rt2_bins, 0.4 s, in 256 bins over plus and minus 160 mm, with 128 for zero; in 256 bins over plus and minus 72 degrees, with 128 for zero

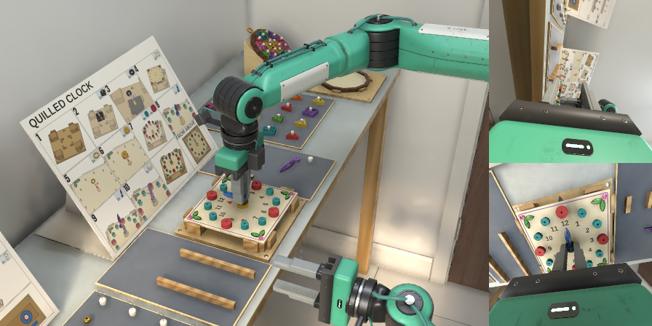R 632 12 59, 0 0 -100, -6 -100 0, 14. L 476 188 59, 100 1 1, -1 1 100, 44. Base. Camera 207 874 768, 36 -75 -55, -91 -42 -3

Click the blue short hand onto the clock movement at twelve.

0 128 128 119 128 128 128 255 128 128 128 128 128 128 152 128 128 128
